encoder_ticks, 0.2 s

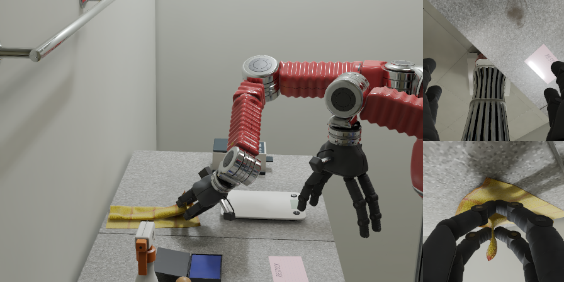R joints 92 60 -113 101 50 -97 44, 490 -529 907, 5 -72 -69, 100 6 2, 0, tips 18 -2 147, 18 7 149, -18 7 148, -18 -8 148. L joints 99 6 -80 71 -88 102 -25, 549 -26 1089, 0 0 -100, 0 -100 0, 126, tips 18 74 147, 18 -74 147, -18 -74 147, -18 74 147. Torso joints 450. Camera 1556 706 1656, -64 -69 -33, -74 67 2
3099,2734,757,3196,2612,941,2549,0,18,-2,147,18,7,149,-18,7,148,-18,-8,148,3170,2118,1136,2850,1046,3206,1764,126,18,74,147,18,-74,147,-18,-74,147,-18,74,147,450

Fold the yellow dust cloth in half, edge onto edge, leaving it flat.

3081,2704,743,3188,2589,921,2565,0,18,31,123,18,-42,108,-18,-40,109,-18,38,110,3170,2118,1136,2850,1047,3207,1765,126,18,74,147,18,-74,147,-18,-74,147,-18,74,147,450
